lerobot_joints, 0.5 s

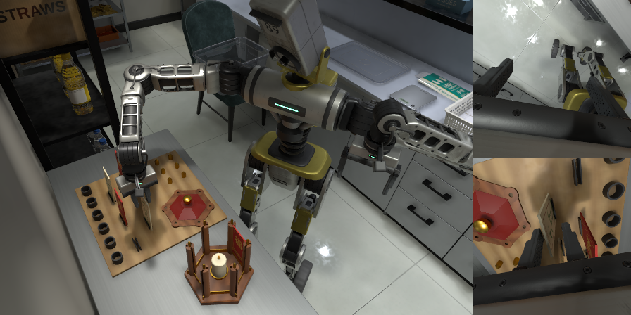R joints 88 62 -102 99 -93 77 -25, 441 -324 140, 0 0 -100, 89 -46 0, 29. L joints 109 81 -69 143 125 -110 69, 220 271 354, 0 0 -100, 0 -100 0, 110. Torso joints 471. Base. Camera 925 259 1010, -65 -33 -69, -48 88 3
{"right_j1.pos": 88.4, "right_j2.pos": 62.3, "right_j3.pos": -102.1, "right_j4.pos": 98.8, "right_j5.pos": -92.9, "right_j6.pos": 76.9, "right_j7.pos": -25.4, "right_grip.pos": 27, "left_j1.pos": 108.8, "left_j2.pos": 81.0, "left_j3.pos": -68.7, "left_j4.pos": 142.8, "left_j5.pos": 125.2, "left_j6.pos": -110.3, "left_j7.pos": 69.0, "left_grip.pos": 100, "t1.pos": 470.8, "forward.pos": 0.0, "left.pos": 0.0, "turn_left.pos": 0.0}

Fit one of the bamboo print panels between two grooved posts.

{"right_j1.pos": 87.5, "right_j2.pos": 62.1, "right_j3.pos": -102.3, "right_j4.pos": 98.5, "right_j5.pos": -93.4, "right_j6.pos": 75.9, "right_j7.pos": -25.4, "right_grip.pos": 0, "left_j1.pos": 108.8, "left_j2.pos": 81.0, "left_j3.pos": -68.7, "left_j4.pos": 142.8, "left_j5.pos": 125.2, "left_j6.pos": -110.3, "left_j7.pos": 69.0, "left_grip.pos": 100, "t1.pos": 470.8, "forward.pos": -0.1, "left.pos": 0.0, "turn_left.pos": 0.0}
